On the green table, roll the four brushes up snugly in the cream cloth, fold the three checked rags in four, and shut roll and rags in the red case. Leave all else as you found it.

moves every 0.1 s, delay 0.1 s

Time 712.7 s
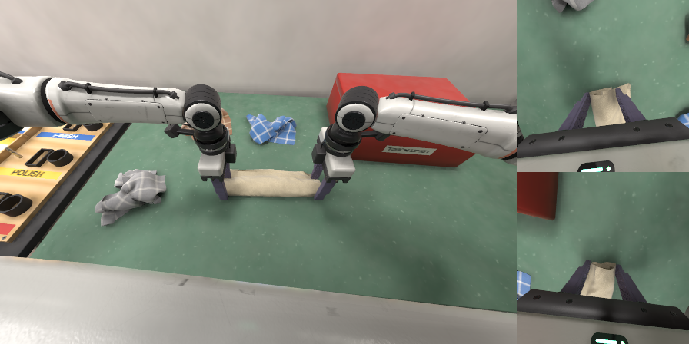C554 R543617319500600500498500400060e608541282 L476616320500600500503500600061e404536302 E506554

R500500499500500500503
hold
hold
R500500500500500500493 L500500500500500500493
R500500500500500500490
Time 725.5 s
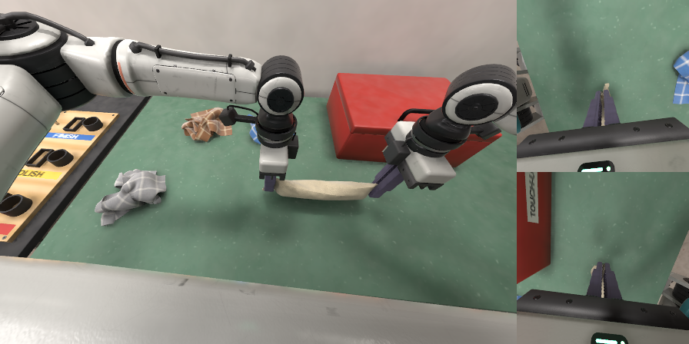C554 R575602307500600500493500400006e630535255 L509602311499600500507500600007e435528310 E506554

R531499489 L531498492501501500500
R530500489500501500500 L531499492501502500500
R529500489 L529500492
R527500490500501499500 L526500492500501499500
R525501490 L525501493e522500496
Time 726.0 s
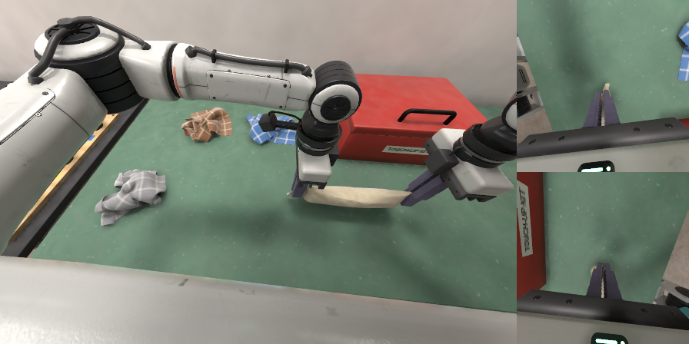C554 R592602301499600500491500400006e636535239 L526602307499600500509500600007e451529310 E506554

R523502491500501499500 L524502493500501499500e522500495
R522503491500501500500 L522503493e522499494
R520504492500501500500 L519503494500501500500e520501494
R517503495500501500500 L517503496
R512505498 L512506499
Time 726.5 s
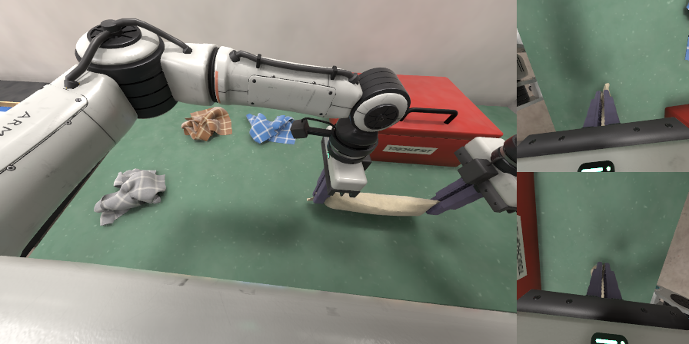C554 R604603296500600501489500401006e637535228 L539602303500600500511500599007e464528307 E506554

R507507501 L507508502
R504509504 L504508504
R501509506 L501508506
R500508507 L500508508
R501507508 L501507509
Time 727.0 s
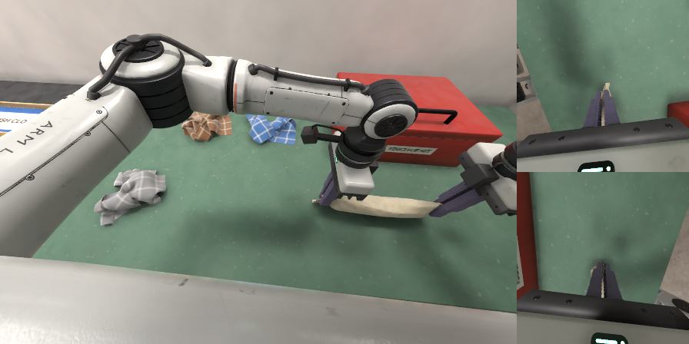C554 R608607296500600500489500401006e638535227 L543606304500600500511500599007e468531306 E506554

R501506509 L501507509
R501506510 L501506509
R501505510e499499509 L501505509
R501505510e499498509 L501505510
R501505510e499499509 L501506510
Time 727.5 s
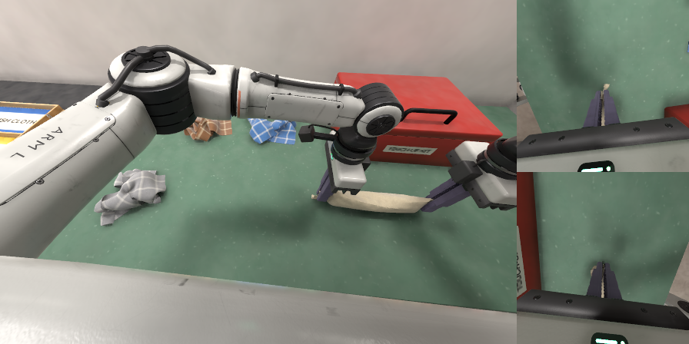C554 R609611301500600500489500401006e637536232 L543610309500600500511500599007e468534306 E506554

R502505510 L501505511
R501504511 L502504511
R501504511 L502504511
R501504511 L501504511
R502503510 L501503510
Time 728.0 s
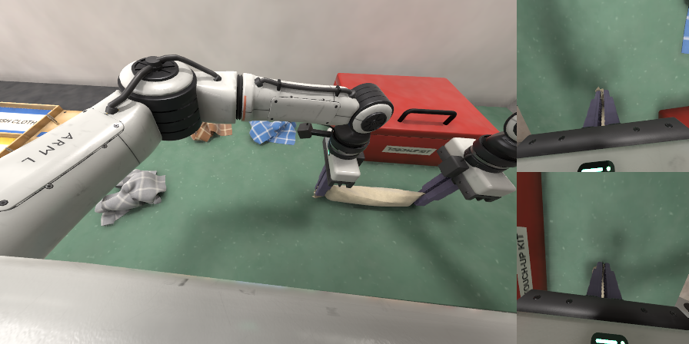C554 R609613307500600500489500401006e636536238 L544613315500600500511500599007e470536305 E506554

R501503509 L501503509
R501503508 L501503508
R501502507 L501503507
R501502507 L501502506
R501502506 L501502506
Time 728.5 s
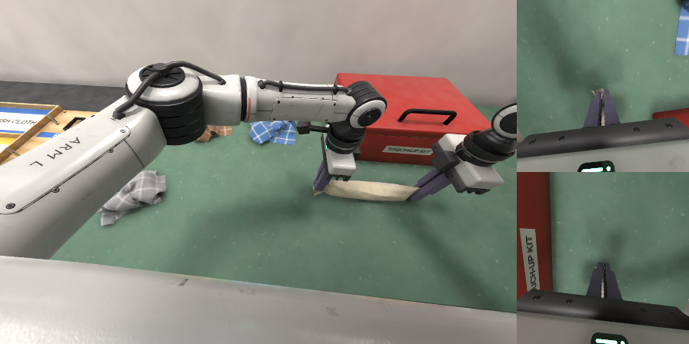C554 R610615312500600500489500401006e635537242 L544615320500600500511500599007e471538304 E506554

R501502506 L501502506
hold
hold
L500500501
R500500500
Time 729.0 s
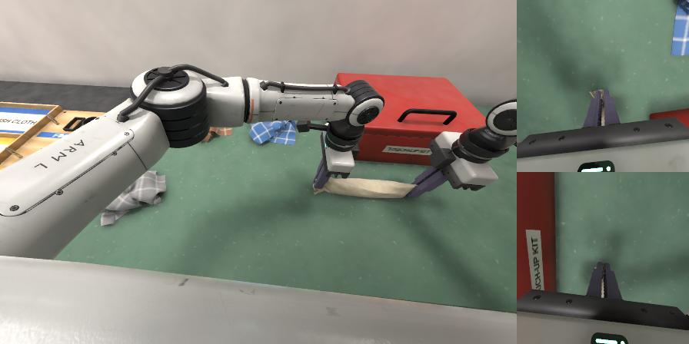C554 R610616314500600500489500401006e634538244 L545615322500600500511500599007e472538304 E506554

hold
hold
R500500500500500500510 L500500500500500500508
R500500500500500500525 L500500500500501500523
hold
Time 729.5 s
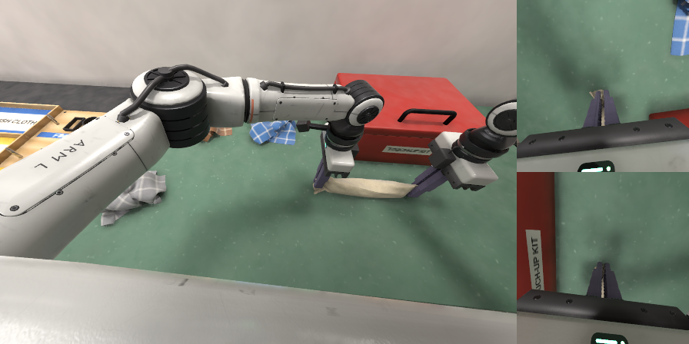C554 R610616314500600500489500401006e634538244 L545615322500600500511500599007e472538304 E506554

R500499500500500500532 L500500500500500500525
R501499500 L499499500
R502499500500500500508 L498499500500500500507
R502499499 L497499500
R503498499 L496497500
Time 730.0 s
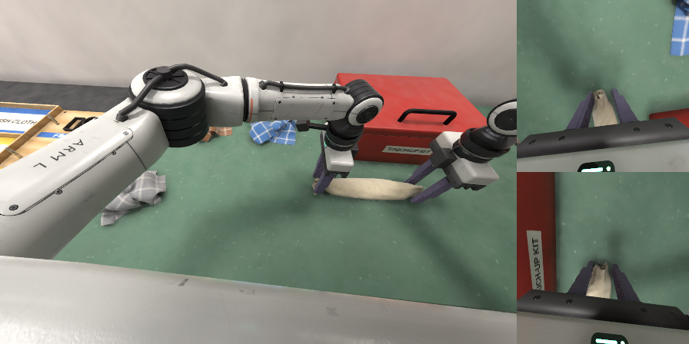C554 R611616314500600500489500401046e635538244 L544615322500600500512500599045e472538304 E506554

R507490498500500503500 L492490500500500497500
R511482496500500506500 L486482500499500494500
R512478495501500508500 L482478500499500492500e462489513
R513478494501500508500e502498491 L482478500498500492500e462489510
R514478494501500507500e504495488 L483479500498500493500
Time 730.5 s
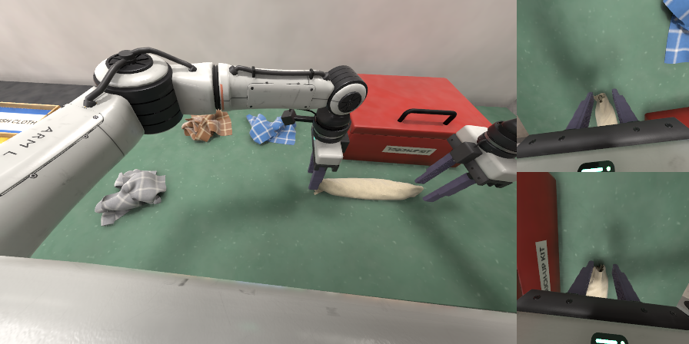C554 R615609313492600501489500401046e636536239 L538608322508600500511499599045e459535309 E506554

R512480495501500507500 L484480500499500493500
R507487497 L490487500
L496496500499500499500
hold
hold
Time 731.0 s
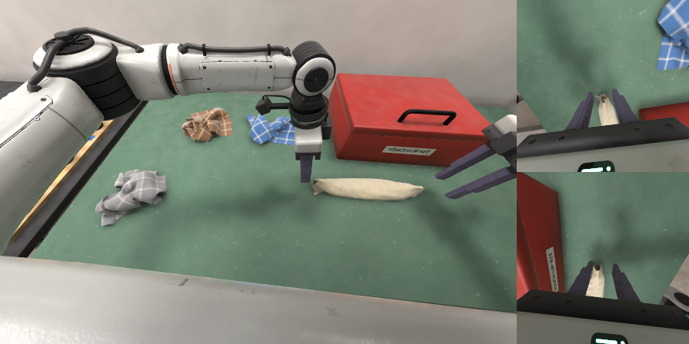C554 R620601311483599502489500401046e637535234 L532600322518598498511499599045e446532311 E506554

R493495499500500505503 L484496500500507502497
R486490497501500510506 L467493501501515503495
R483488497501500512500 L460491502501517502500
R482488497501500512509 L460491500501517503500
R484488497501500511500 L461491500501517504500e472491497
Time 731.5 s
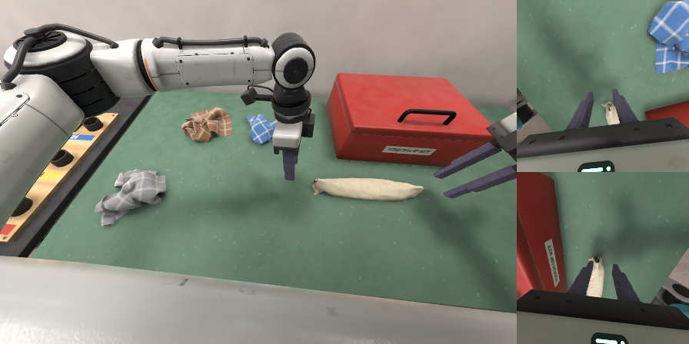C554 R615597310471596503489500401046e637535233 L520598323515599497528499596040e437531311 E506554

R484488497502500511500 L462491501500517504495
R483488497502500512500 L461492502500517503500
R483488497501500512506 L462494501501517503500
R483488497501500511500 L462497502501517503500
R483488497501500511500 L464500502501517502500
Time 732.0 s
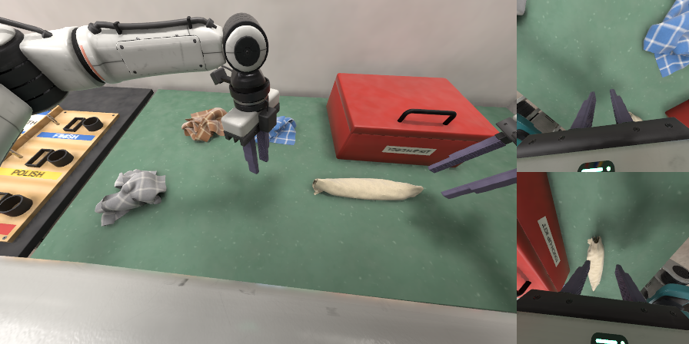C554 R606591308451587505489500401061e637535229 L499593323508600495558499582035e421528308 E506554

R482489497501500511500 L464502502501517501500e472499490
R482491497501500510500 L464503503501517501497
R481492496501500510500 L465503503501517501500
R480493496501500510500 L465504502501517501500
R480493497501500510500 L465504502501517501500
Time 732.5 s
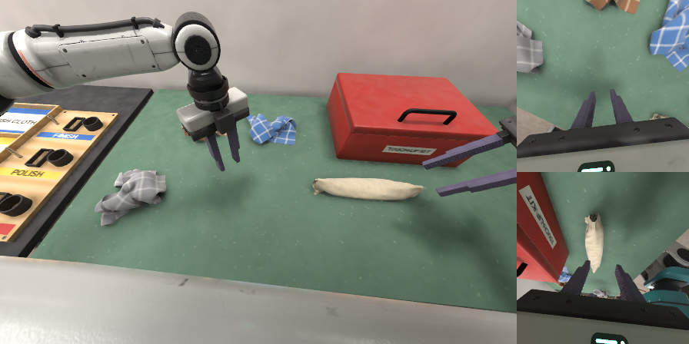C554 R597585307437577507489500401061e638535226 L481594324505600496579499561035e405529302 E506554

R481492496501500510500 L465504503501517501500
R481493496501500509500 L465504503501517501500
R481493496501500509500 L465503503502517501500e477500483
R481492497501499510500 L465503502502517501497e478499482
R481492497501500510500 L464503503501517501500e477501480
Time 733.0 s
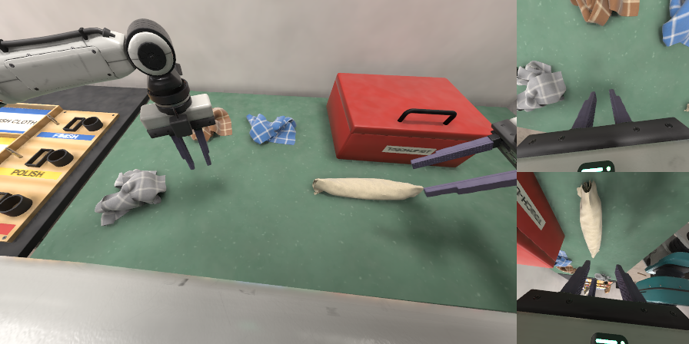C554 R585581304423563509489500401061e638535223 L460596326502600497596499529032e391531294 E506554

R481492497501500510500 L465504503501517501500e479502480
R482492496501500509500 L465504503501517501500
R490496497501500505500 L467505502501517501500
R497499499 L469506502501515501500
L474508502501509501500
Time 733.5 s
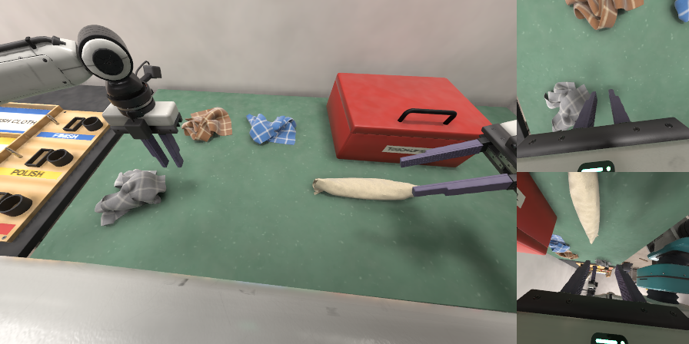C554 R576577303414550509489500401061e638535222 L441598327500600499600500497029e380532283 E506554

L478511501
L481513501500501500500
L484513500
L491508500
hold
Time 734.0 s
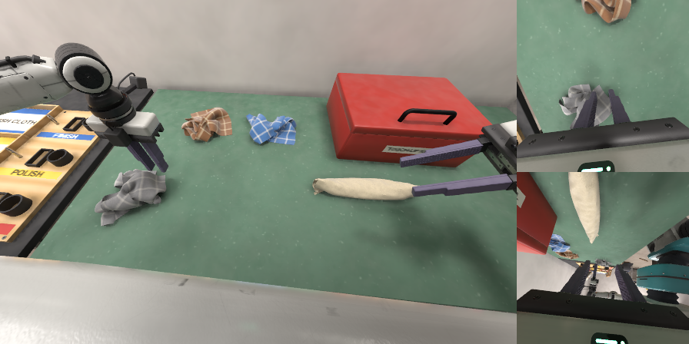C554 R576577303414550509489500401061e638535222 L430604328500600500599500488029e375534275 E506554

hold
hold
hold
L500502501500493500500
L499505501500486500497
L499507500500484500500
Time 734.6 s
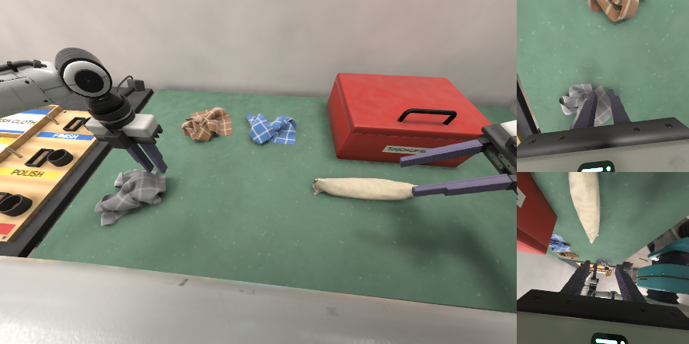C554 R576577303414550509489500401061e638535222 L428606328500600500600500496029e375534275 E506554

L499507500500485500500
L499507500500485500500
L499507501500485500500
L499507501501484500500e500499500
L499507500501485500500
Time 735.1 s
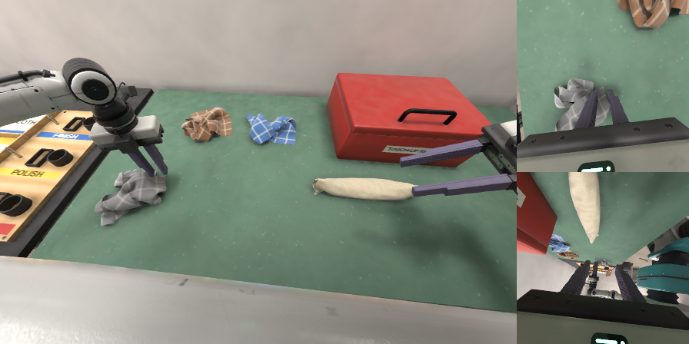C554 R576577303414550509489500401061e638535222 L427610328500600500597500525026e375536275 E506554

R500500500 L499508500500491500500
L500510500
L500510500
L500509500
L500506500
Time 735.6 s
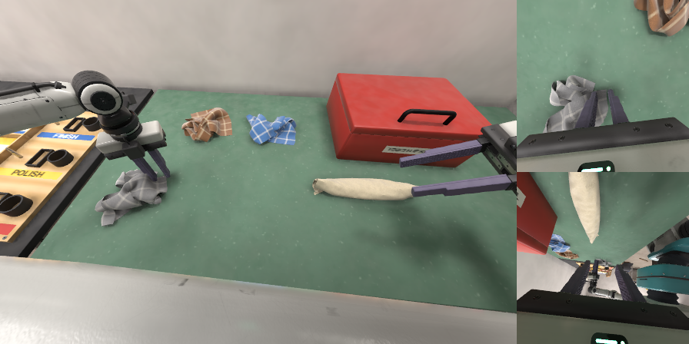C554 R576577303414550509489500401061e638535222 L427615328500600500593500536026e375537275 E506554

hold
hold
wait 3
L500501500
L500503500
L500504500
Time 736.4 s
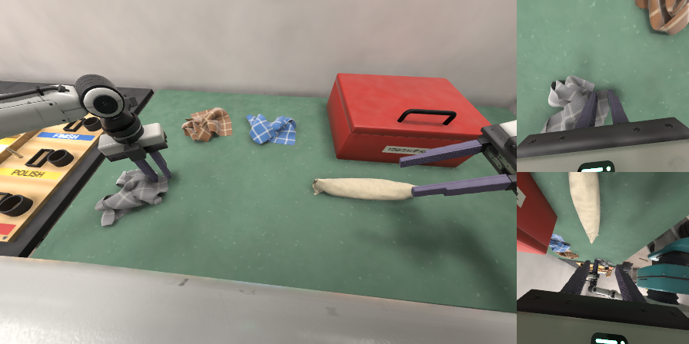C554 R576577303414550509489500401061e638535222 L427616328500600500593500536026e375537275 E506554

L500503500500500500497
L500503500
L500503500500500500495
hold
hold
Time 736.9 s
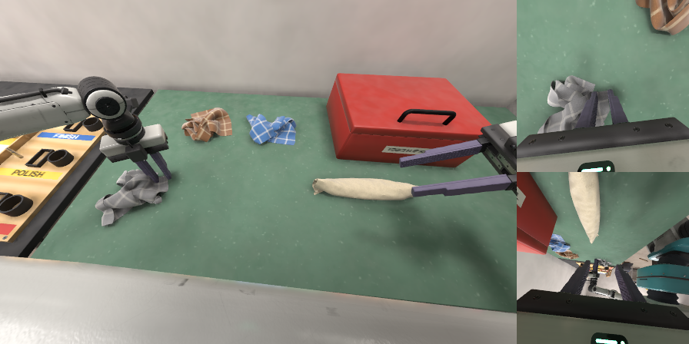C554 R576577303414550509489500401061e638535222 L427617328499600500593501536021e375538275 E506554

hold
L500504500500500499497
hold
hold
L500503500
L501503500500500500497
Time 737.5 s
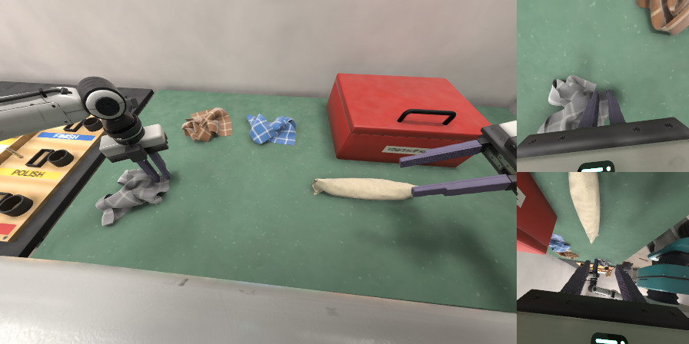C554 R576577303414550509489500401061e638535222 L427617328499600501593500536018e375538275 E506554

hold
hold
L500503499
L500503499500500499496
hold
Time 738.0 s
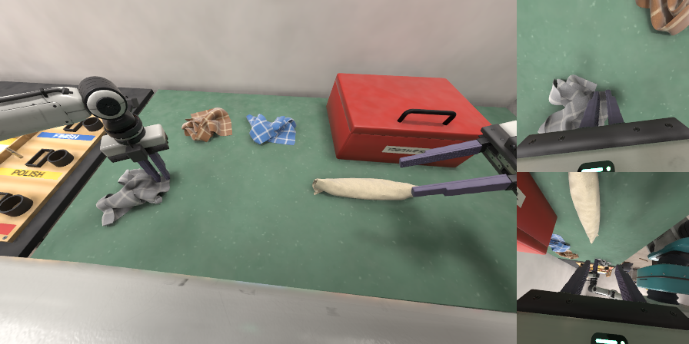C554 R576577303414550509489500401061e638535222 L427617328499600501593501536015e375538276 E506554

hold
hold
L500503500499500499497
hold
hold
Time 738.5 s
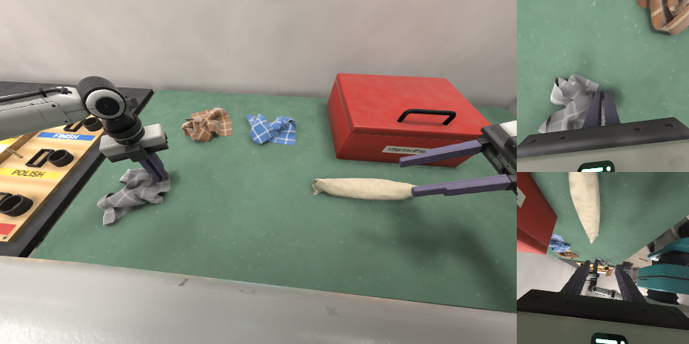C554 R576577303414550509489500401061e638535222 L427617328500600500593500536007e375538275 E506554

hold
L501504499500501500497
hold
L501504499500500499508
hold
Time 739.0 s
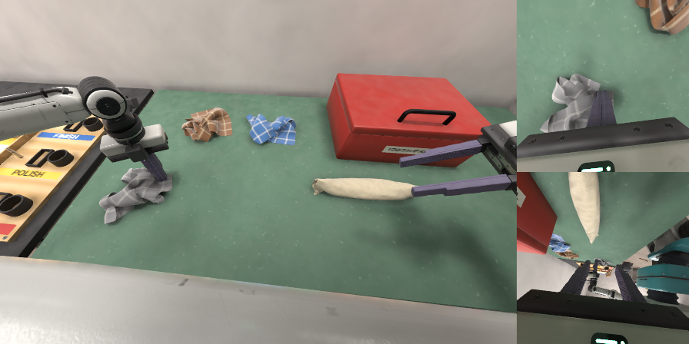C554 R576577303414550509489500401061e638535222 L427617328499600500594501535000e375538276 E506554

L500504499
hold
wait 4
L499504499499500500495
hold
hold
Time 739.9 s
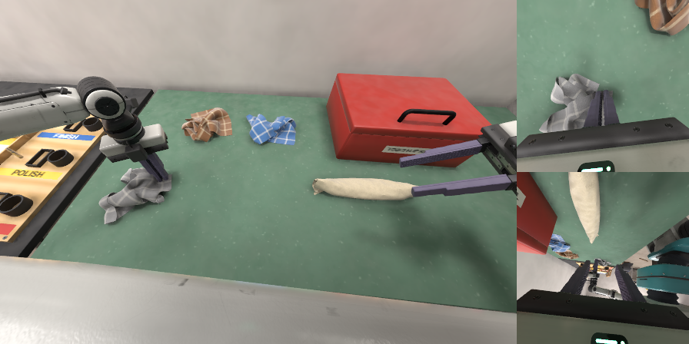C554 R576577303414550509489500401061e638535222 L427617328500600501594500535006e375538275 E506554

hold
L500503499500500500500
hold
hold
hold
L500491500499500499510
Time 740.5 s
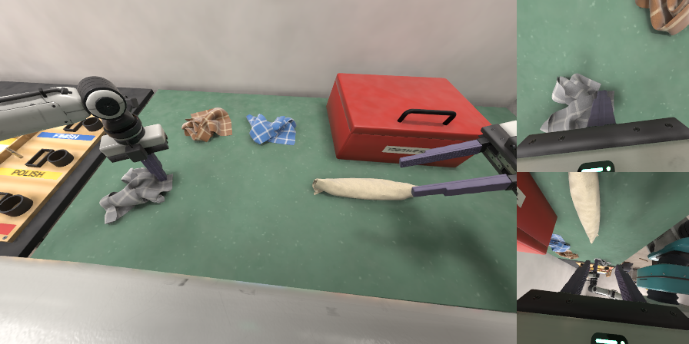C554 R576577303414550509489500401061e638535222 L427617328499600501594500535000e375538275 E506554

L499482499499500499523
L497479498
L494479496500501500540
L492479496
L492480496499501500516
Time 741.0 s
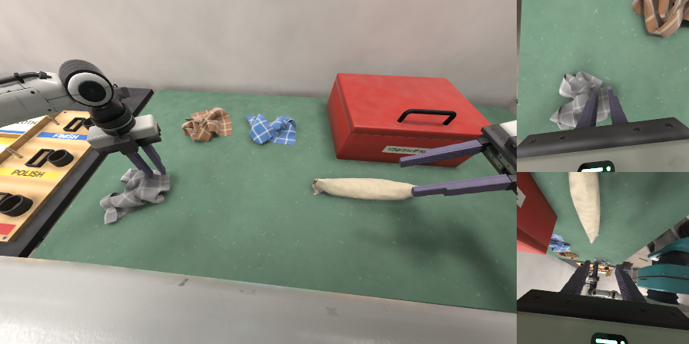C554 R576577303414550509489500401061e638535222 L426608327500600500594500535034e373536273 E506554

L492489495499505500500
L492497494500511500510
L493501493500514500500
L493502494500513500500
L496507496500507500500
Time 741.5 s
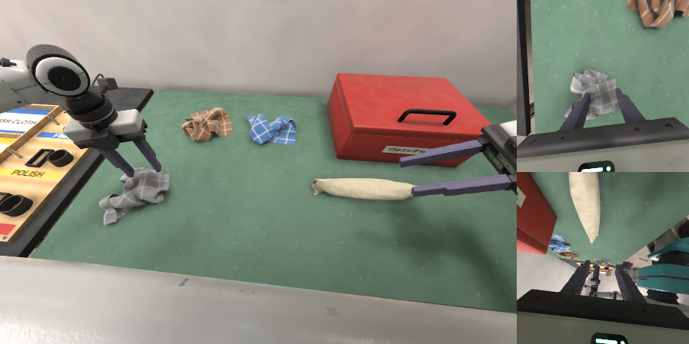C554 R576577303414550509489500401061e638535222 L421603324500600500598500521060e371535268 E506554

L498512498500502500500
L499515499
L500514499
L500514499
L500513499
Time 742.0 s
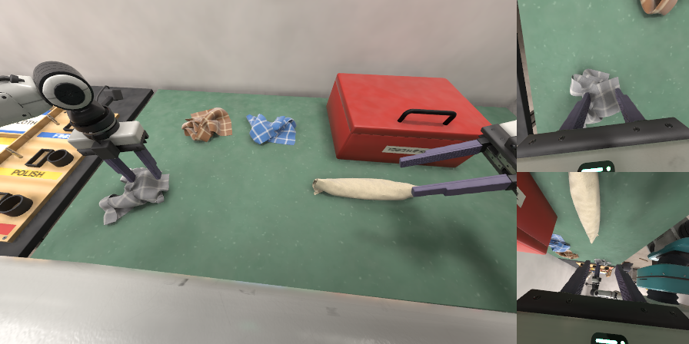C554 R576577303414550509489500401061e638535222 L420609323500600500599500515060e370536267 E506554

L500508500
hold
hold
L500500500500500500487
hold
hold
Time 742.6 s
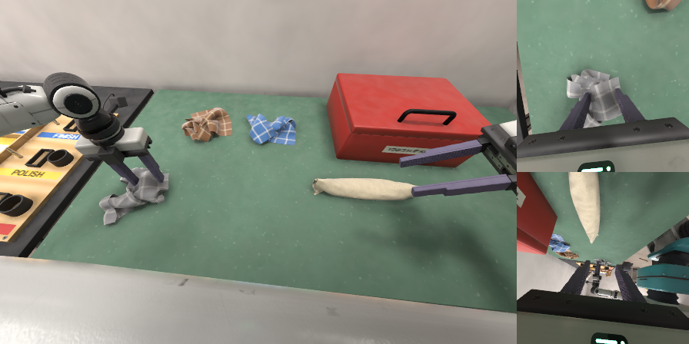C554 R576577303414550509489500401061e638535222 L420613323500600500599500515060e370537267 E506554

hold
hold
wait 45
L500500500500500500490
L500500500500500500490
L500500500500500500490
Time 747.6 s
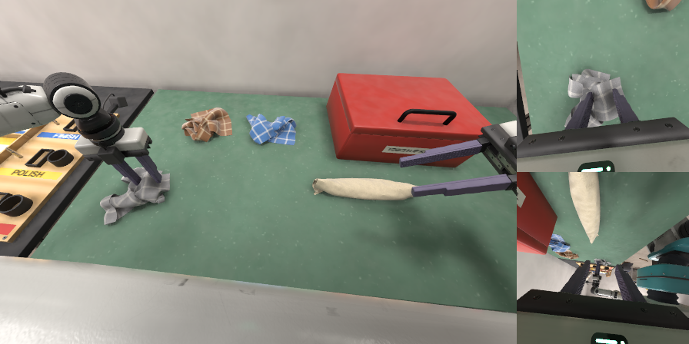C554 R576577303414550509489500401061e638535222 L420613323500600500599500515047e370537267 E506554

L500500500500500500495
hold
hold
L500500500500500500490
L500500500500500500490
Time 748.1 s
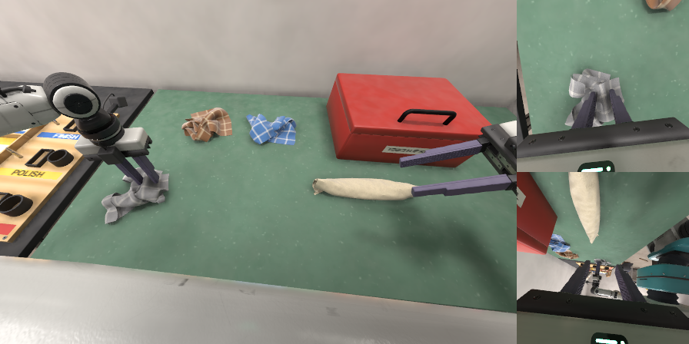C554 R576577303414550509489500401061e638535222 L420613323500600500599500515024e370537267 E506554

L500500500500500500497
hold
hold
hold
L500500500500500500490
hold
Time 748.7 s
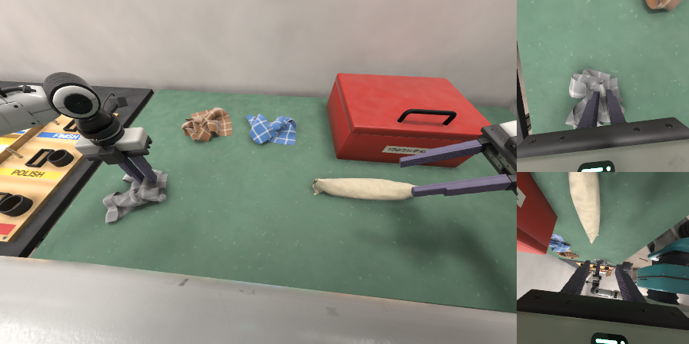C554 R576577303414550509489500401061e638535222 L420612323500600500599500515020e370537267 E506554

L500500500500500500496
hold
L500500500500500500495
L500500500500500500495
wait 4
L503488500498495499500
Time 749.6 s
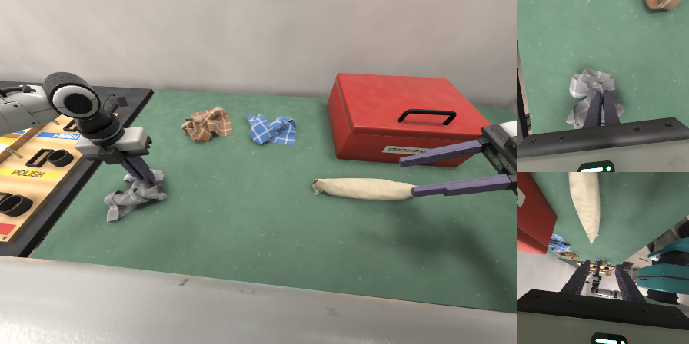C554 R576577303414550509489500401061e638535222 L420612323500600500599500515007e370537267 E506554

L505475500497490499500
L506469500497489499500
Re501500500 L507469499496489499500e504490507
L509470499496489499500e505490509
L510470500496489499500e506491510
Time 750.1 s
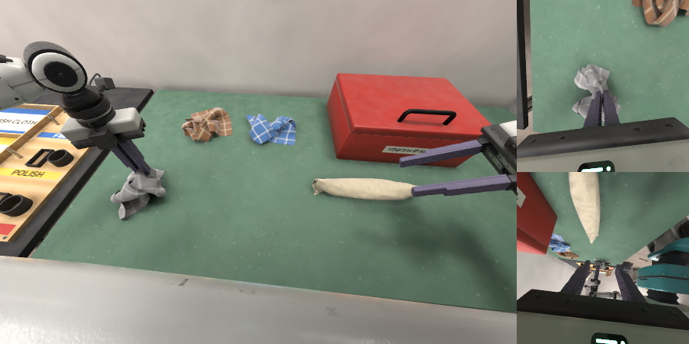C554 R576577303414550509489500401061e638535222 L423600322502600495595499530006e371534269 E506554

L514471499494488497500
L519470499493487495500
L522470499493487494500
L524470498493487493490
L525470499492487493500
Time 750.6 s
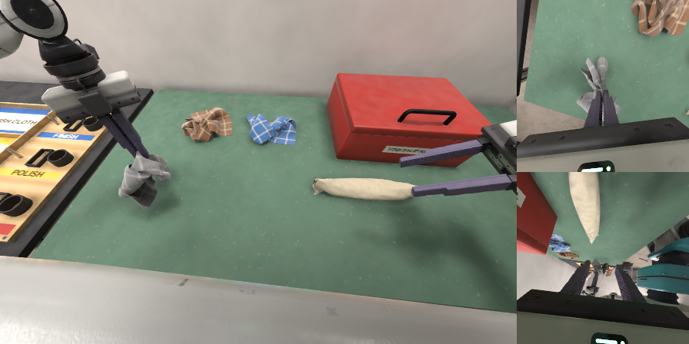C554 R576577303414550509489500401061e638535222 L432584322511598486585498552005e375530275 E506554

L525470499492487494500
L524471499493487494500
L525470499493487493500e507489507
L525470499492487493500
L525470500493487494500
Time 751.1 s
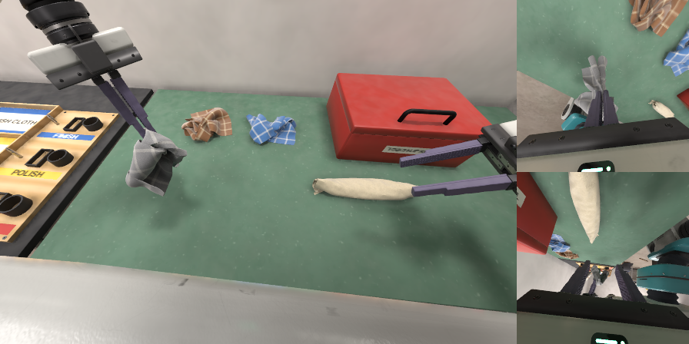C554 R576577303414550509489500401061e638535222 L445567321528593477570497572004e380525281 E506554

L525471500493487494500
L525472499493487493500
L525474499494488491500
L525476499495490490500
L525478499496491489500
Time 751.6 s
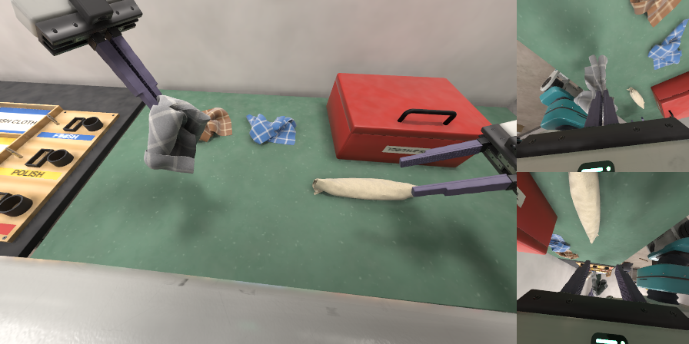C554 R576577303414550509489500401061e638535222 L459551321545585475550499587004e383522285 E506554

L525480499497491489500
L524480499497490490500e497497496
L524479499496490490500
L525479499496491489500
L525480500497491489500
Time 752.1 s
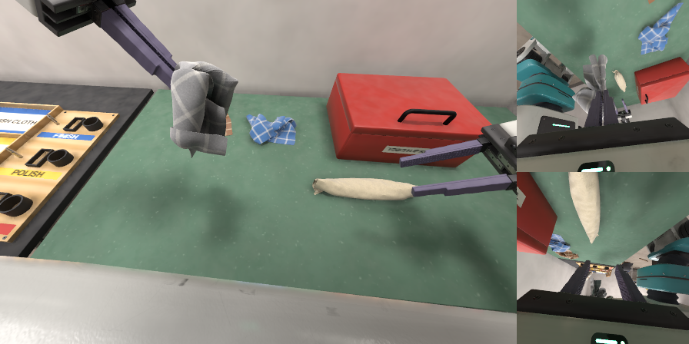C554 R576577303414550509489500401061e638535222 L473540320565573479534497594004e383521284 E506554

L524479500497490490500
L524479499496490490500
L524479499496491489500
L522480500497491490500
L513487500498494494500
